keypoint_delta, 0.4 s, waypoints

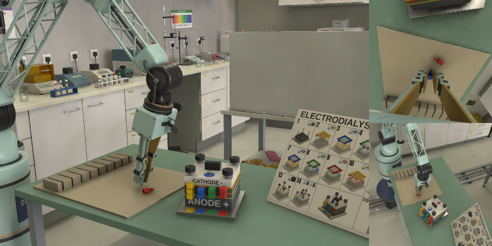R -152 493 1334, -26 95 16, -50 0 -86, 16. Base. Camera 1397, -1 23 97, 100 3 0

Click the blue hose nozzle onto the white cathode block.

R510434470546499509574509533 B500500500
